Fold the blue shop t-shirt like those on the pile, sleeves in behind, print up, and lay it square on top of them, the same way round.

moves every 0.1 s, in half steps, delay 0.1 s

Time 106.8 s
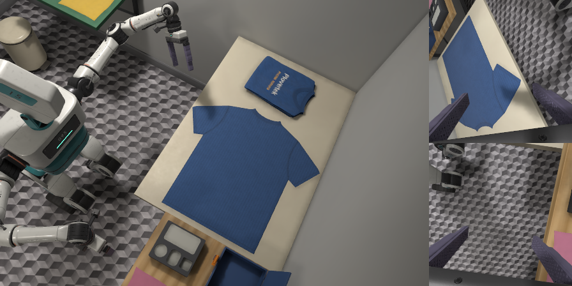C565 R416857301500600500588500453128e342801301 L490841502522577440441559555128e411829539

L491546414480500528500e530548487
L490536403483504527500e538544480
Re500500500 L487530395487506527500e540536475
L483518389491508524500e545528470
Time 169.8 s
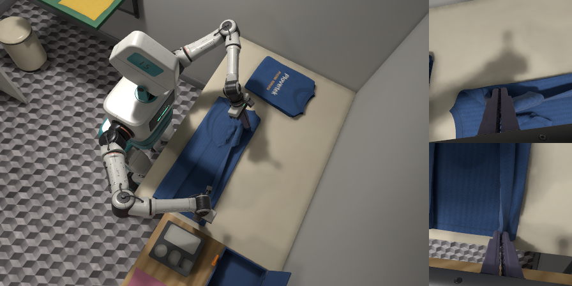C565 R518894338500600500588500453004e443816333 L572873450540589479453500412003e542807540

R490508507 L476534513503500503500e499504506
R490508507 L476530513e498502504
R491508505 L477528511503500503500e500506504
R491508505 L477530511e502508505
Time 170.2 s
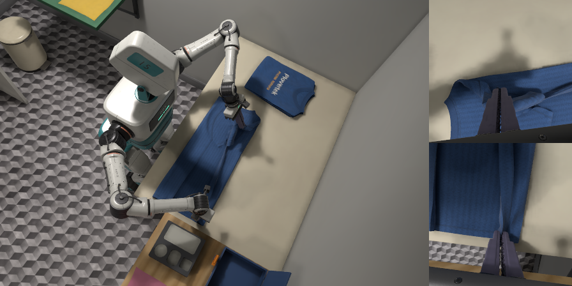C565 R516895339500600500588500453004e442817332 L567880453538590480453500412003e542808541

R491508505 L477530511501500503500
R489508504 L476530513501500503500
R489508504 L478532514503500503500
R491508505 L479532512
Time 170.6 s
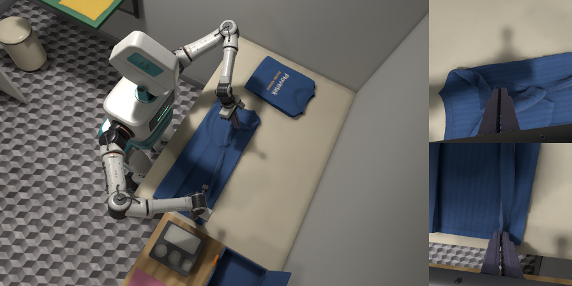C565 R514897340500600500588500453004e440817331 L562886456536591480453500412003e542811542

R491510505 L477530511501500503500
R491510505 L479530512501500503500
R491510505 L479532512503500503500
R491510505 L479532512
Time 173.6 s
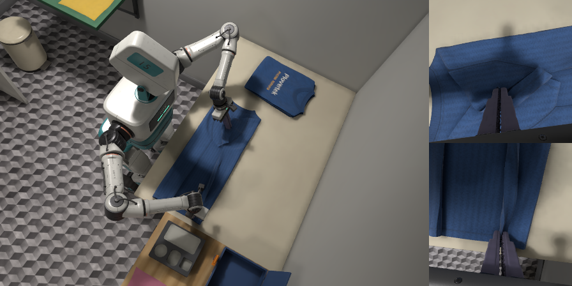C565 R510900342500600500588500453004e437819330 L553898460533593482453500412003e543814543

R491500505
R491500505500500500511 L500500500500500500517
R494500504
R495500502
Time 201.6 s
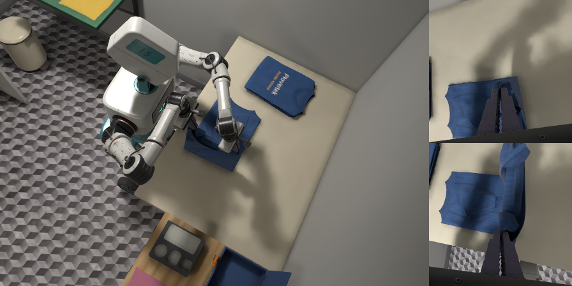C565 R507840428528596509456521413004e461774352 L554840405528596509456521413005e523784472

R495500491500504500500 L493500486500504500500 B500500506
R497500492 L494500489 B500500504
R498500495500502500500 L493500490500502500500
R497500497 L495498491
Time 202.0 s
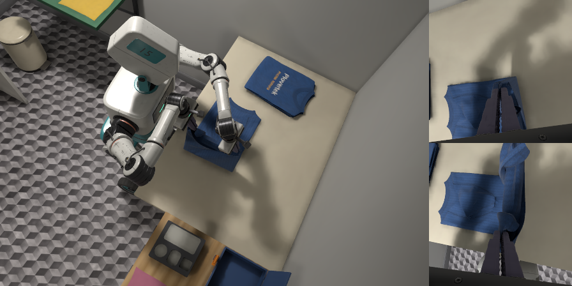C565 R507840428528596509455521413004e461774352 L554840404528596508456521413005e522784471

R497498497500502500500 L498498495501502498500
L499500497
hold
R500500500
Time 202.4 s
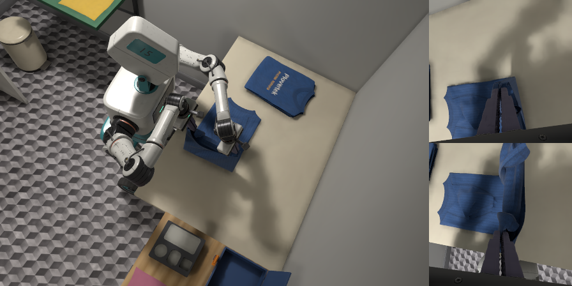C565 R506839427528596508454521414004e461774351 L553840402528596508455521413005e521784470

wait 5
R506502511 L506502511
R511506523503500499500 L511506523
R515510529504500500500 L515508529
R515512529505500498500 L516510527
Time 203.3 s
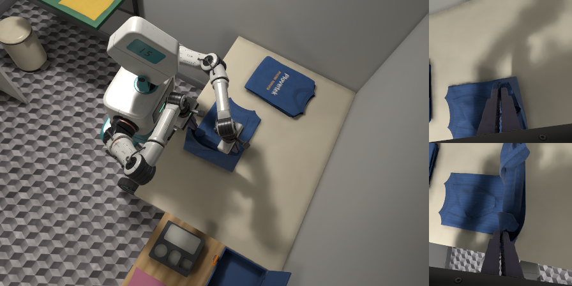C565 R508840430528596509454522414004e464773354 L555841406529595508455521413005e524784475

R515514529505500498500 L516514527
R517516530 L517516530
R519518531504500500500 L516516532
R518520533505500498500 L516518532
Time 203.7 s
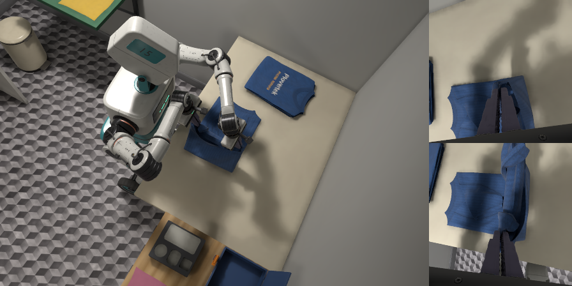C565 R511844437528595512454524414004e469773358 L558844412528596508455521413005e529783481

R516522532505500498500 L518522533501502503500
R517524534504500500500 L519524535
R518532537506498501500 L519530535
R520538538507498499500 L521536536
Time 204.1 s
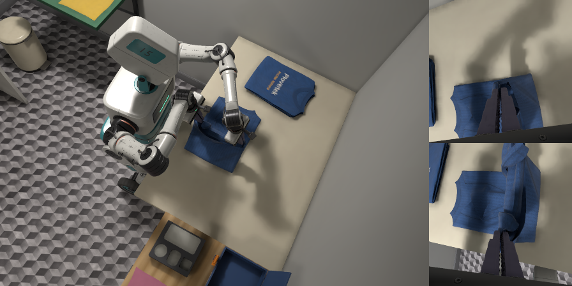C565 R515849444528595515454527415004e475775363 L562849419527596508454521414005e533785489

R522540539507500499500 L520542538
R521542540506500501500 L521544540502498501500
R521544540506498501500 L521546540
R520546538507498499500 L522546539
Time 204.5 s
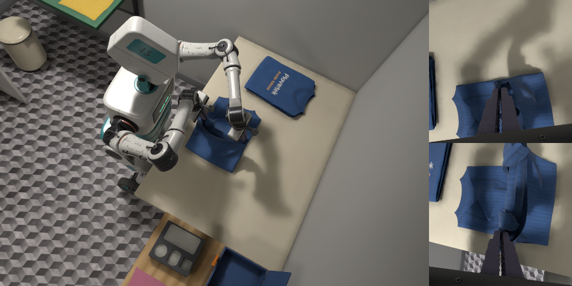C565 R520858453528594520455531416004e483779369 L567858428527596509454521414005e538788497

R520546538e529514533 L520546538
R520544538504500500500e528514535 L520544538
R518540537506500501500 L519542535
R518538533507500499500 L518538533
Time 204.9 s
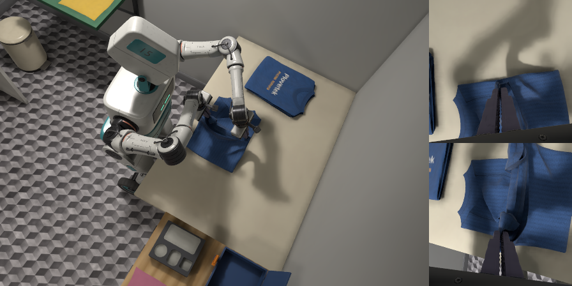C565 R524868461527593523455534417004e489783377 L571868436527596509454521414005e541792504

R516536532505498498500 L516536532
R517532530504498500500 L516532532499500502500
R517530530504500500500 L517530530
R515532529504500500500 L517532530
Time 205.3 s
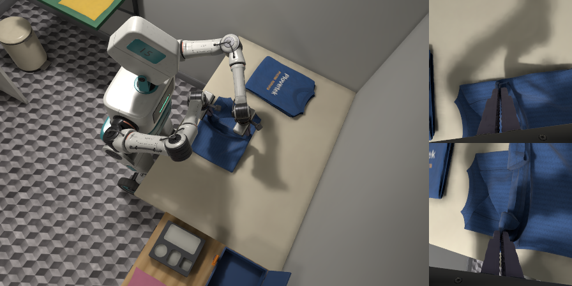C565 R528876468527592527456537418004e494787382 L575875443526596508454520414005e543795510

R516530527 L515532529
R516528527504500500500 L516530527500500500500
R515530529 L514528526499500502500
R514530526504498500500 L514528526e502508519
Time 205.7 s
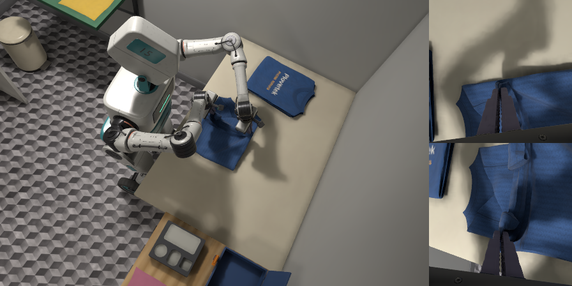C565 R531882474527592529456539419004e498793387 L578882449526596508454520414005e544799515

R514526526505498498500 L516528527
R515526525 L515526525500500500500
R515526525503500499500 L512526526499500502500
R512526526504500500500 L512526526
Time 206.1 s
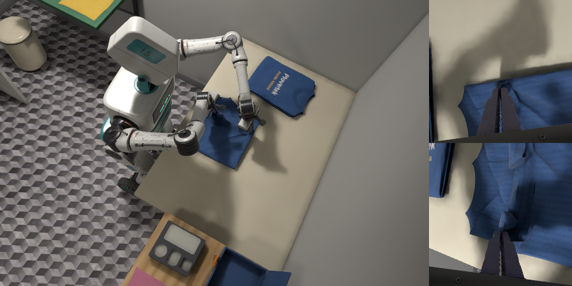C565 R534889480527591532457541419004e501798392 L581888455525597508454519413005e545801519

R511524523504500500500 L513526524
R512524521 L512524521500500500500
R515522520503500499500 L512522521
R511520520504498500500 L511520520499498502500
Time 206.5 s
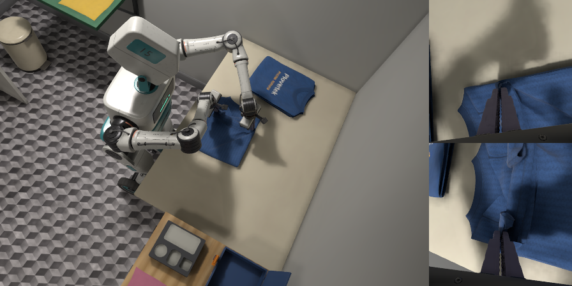C565 R537894485527590534457542420004e503803396 L584894460524597507453518413005e545804523

R506512511 L508512512
R503504503503500499500 L503504503500500500500
hold
hold
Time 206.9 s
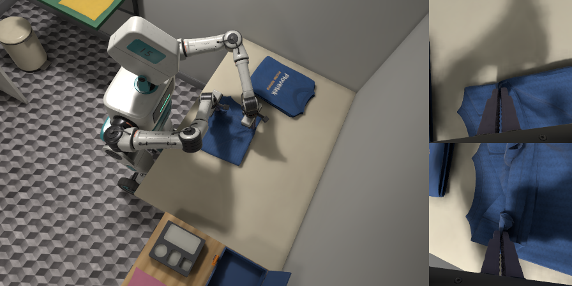C565 R538896487527589536458544421004e503805397 L585896462523597507454517413005e545805524

hold
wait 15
R501500503
R503500508503500499500e499496506
R507500514505500498500
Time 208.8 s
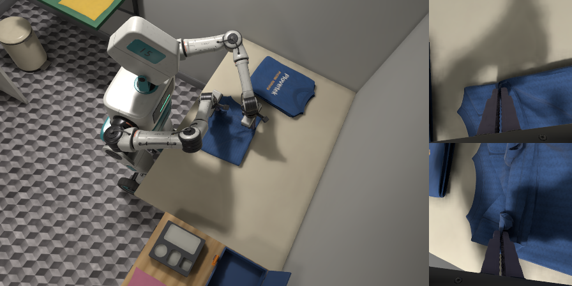C565 R538896488527589536458545421004e503804397 L585896462523597507454517413005e545805524

R509500515506500496500
R507500514507500494500
R508500512509500495500
R506498511508500497510 L501502503500500500510
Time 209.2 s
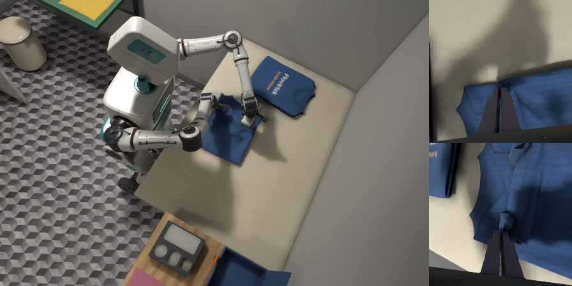C565 R540896491530586541459550424004e503805398 L585896462523597507454517413005e545805524

R507496510505500498505 L503500503500500500505
R505494509503500497513 L502500505500500500512
R505494509 L504498506
R504492506503500499519 L505498509500500500521
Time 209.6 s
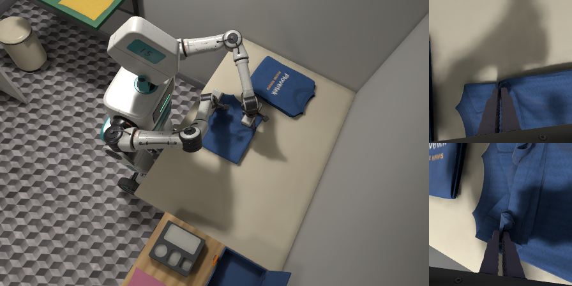C565 R541895493531585543460553425015e504805398 L585896463523597507454517413005e545805525

R503494503503500499500 L505498509
R503494503503500497500 L504498506
L503500503
R502500501503500499500 L503500503
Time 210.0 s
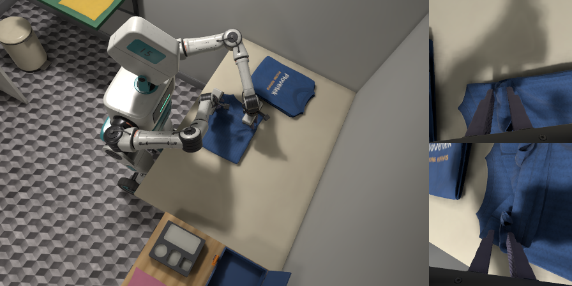C565 R541894493532584545461555426026e503805397 L586895464523597507454517413026e545805526

R501500503
R501500503503500499500 L501500503
R506498507506500496500 L505500509503500499500
R508500510509500495500 L508500517
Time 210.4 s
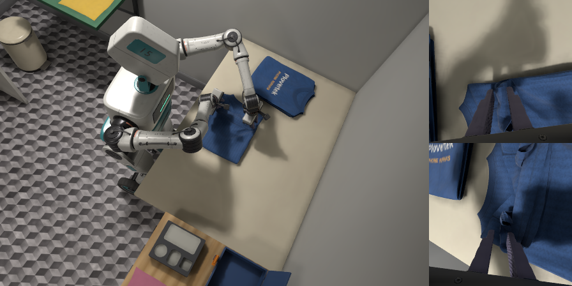C565 R542894494533582547461557428026e504806397 L587895465524597508454518413026e545805526

R512500517509500495500 L511500525504500500500
R516498523509500495500 L514500531
R521498527510500493500e504514511 L517500534504500500500
R522498528511500494500 L517500539504498500500
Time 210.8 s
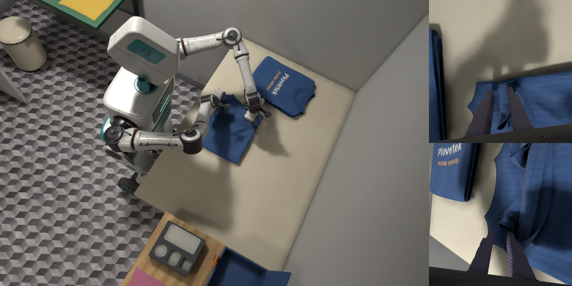C565 R545893499536577553464564432026e504809397 L590895472524597510454521414026e545805530

R521498525511500496500 L517498539504498500500
R519498522509500495500 L516498536504500500500
R515498516510500493500 L513498528504500500500
R513496510510500493500 L510498522504500500500
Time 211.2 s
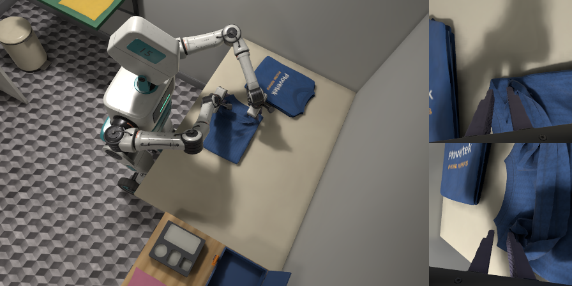C565 R549893504539572558466570437026e505814398 L593895479524596513454523414026e544805533

R509494504 L507494514503500499500
R504488500503502499503e499492497 L503488508501500498503
R503480499501502498500 L501480507499500497500
R502472496 L500472504
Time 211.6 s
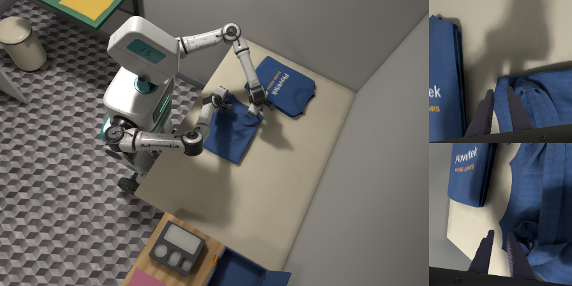C565 R551891504541569560467572439026e505814397 L594892482525596514455524414026e543804535

R502464496 L501464503499502497500e491478509
R502458496 L501458503
R500454496 L501454503498500499500
R499456497498502499500e492464498 L499456502498500499500
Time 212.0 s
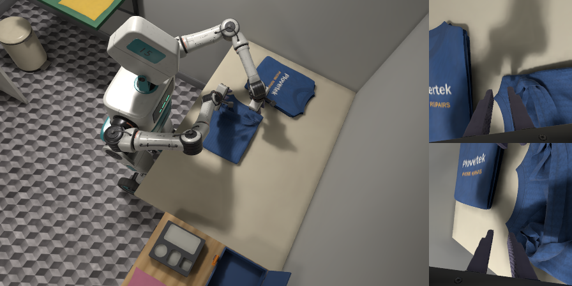C565 R551882503541569560467572439029e504808396 L594884482526596513454524414029e541800537

R501474498e494474504 L499472502
R500492500500500500500
R500500500
hold
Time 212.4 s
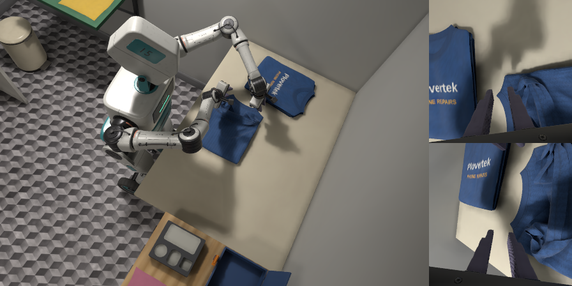C565 R551878503542569559467572439029e503804396 L594880483526596513454524415029e540799538

B499500500
B490500500
B476500500
B461500501
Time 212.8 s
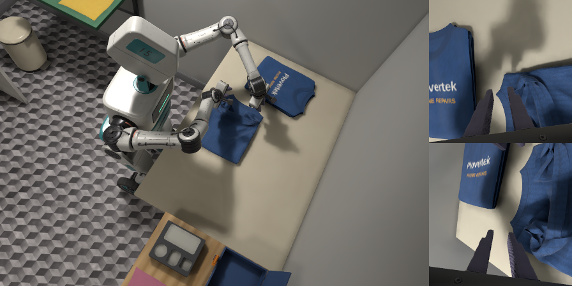C565 R547879504541569559467572439029e499804397 L590881484526596513454524415029e536799540

B453500501
B454500501
B464500500
B480500500
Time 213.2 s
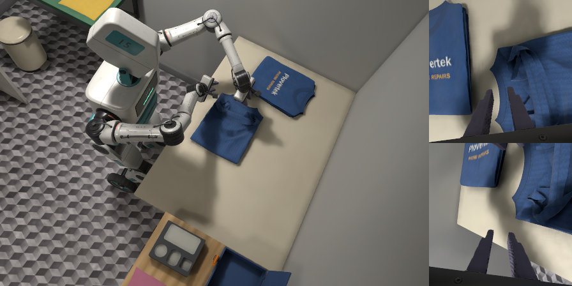C565 R529878512542569559467572439029e481804404 L572880491527596513454524414029e518799547

hold
hold
hold
hold
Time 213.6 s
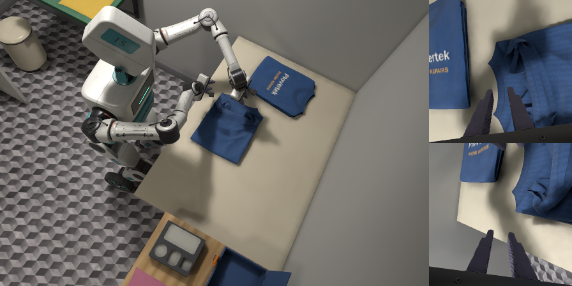C565 R528878512541569559467572439029e480804405 L571880492526596513454524414029e517799547

hold
hold
R494500466495502502503 L494500493497488501507
R488502435488502501500 L488498483495476502512
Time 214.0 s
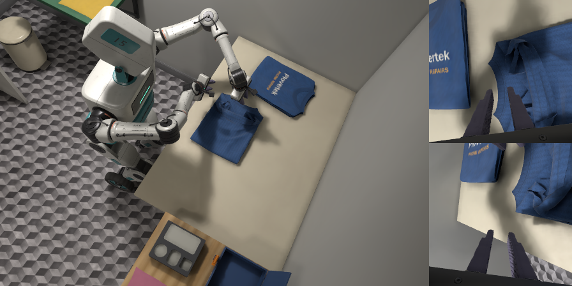C565 R527878509541570558466571438029e480803403 L570880491526596513457523413029e517799546

R488500422486502502500e484468458 L488498479493472501500
R487502423486502502500e482464463 L489500482492472503518
R485504427486502502500e481466465 L486500483492472503500
R486504430485504504500 L487498481493472501505
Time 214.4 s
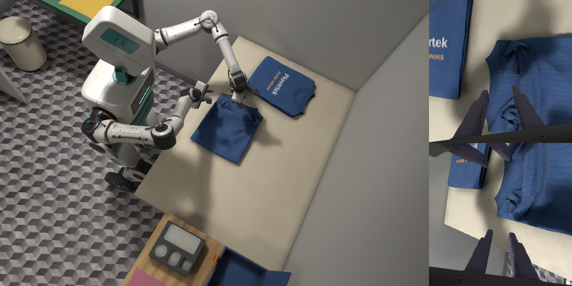C565 R524879493541576550465564432032e476797394 L568880487521597513476518404047e518798543

R487502432485504504500 L489498482493472501500
R486502434485502504500 L488500483494472504506
R488502435486502502500 L488500483494472504500
R489502438486504502503e480476477 L489500482492472503506
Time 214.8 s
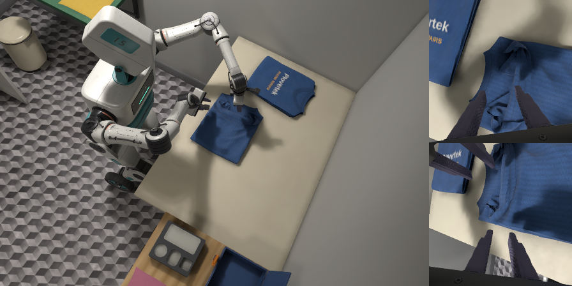C565 R522879478541582540462555426032e472792386 L565880483517598512497512401058e519798540

R489502442486504502500e481476485 L489500482492472503500
R489502447487502505500e483480485 L488502483493472501505
R491502447487502505500e485484484 L489500482493472501500
R492502450486502502500 L489500482492474503506
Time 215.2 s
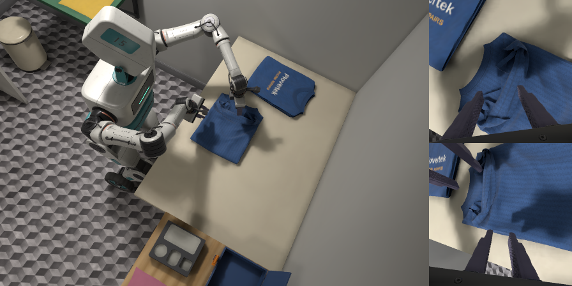C565 R520879466540586531459547422035e468787382 L562880479513599509519507402069e519799538

R492502455486504502500 L490500484492474503500
R492502459486504502500 L490500484492472503505
R493502462485504504500 L490500482494472504500
R494502464485502504500 L492500483495472502504
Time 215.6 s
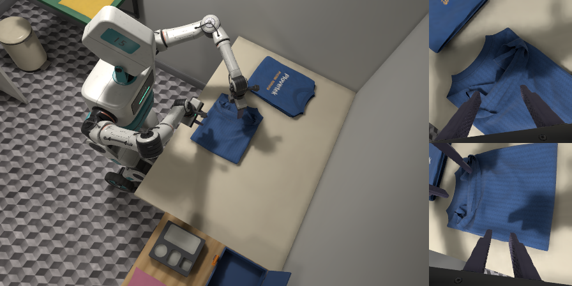C565 R518880457539590521456538418035e466785381 L560880475509599506538502408080e520799537

R495502467488502501500 L490502484495474502500
R496502470489502499500 L490502484497476503505
R495506472488502501500 L491504485497478503500
R495508473488500501500 L493506486497478503504
